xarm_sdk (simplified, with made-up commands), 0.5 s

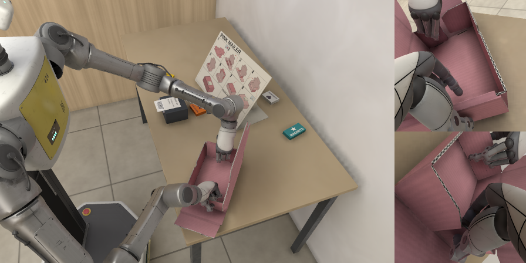R 610 -90 835, 43 -21 -88, 46 89 2, 0, tips 18 42 122, 20 55 123, 7 50 67, -11 47 60. L 649 132 854, -3 18 -98, 17 97 17, 23, tips 14 -24 134, 16 -79 135, 7 -47 80, -11 -43 75. Base. Camera 519 -635 1884, 3 66 -75, 100 -4 0
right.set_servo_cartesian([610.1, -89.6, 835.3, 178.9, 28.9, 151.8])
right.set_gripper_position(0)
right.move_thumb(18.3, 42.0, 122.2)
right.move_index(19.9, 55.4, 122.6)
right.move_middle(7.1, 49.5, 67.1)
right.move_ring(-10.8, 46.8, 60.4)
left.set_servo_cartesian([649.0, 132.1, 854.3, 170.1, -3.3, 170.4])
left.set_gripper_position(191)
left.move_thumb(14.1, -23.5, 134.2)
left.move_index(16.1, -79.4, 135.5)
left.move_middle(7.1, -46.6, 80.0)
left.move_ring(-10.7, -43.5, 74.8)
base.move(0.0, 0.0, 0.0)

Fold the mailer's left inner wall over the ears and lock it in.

right.set_servo_cartesian([609.9, -90.3, 832.2, 179.1, 28.8, 151.8])
right.move_thumb(21.3, 71.0, 106.2)
right.move_index(25.7, 31.5, 103.8)
right.move_middle(7.1, 49.1, 68.0)
right.move_ring(-10.8, 46.9, 60.5)
left.set_servo_cartesian([650.6, 134.2, 841.6, 171.4, -3.5, 169.2])
left.set_gripper_position(160)
left.move_thumb(14.1, -24.2, 134.2)
left.move_index(16.2, -72.0, 135.5)
left.move_middle(7.1, -46.7, 80.1)
left.move_ring(-10.7, -43.5, 71.8)
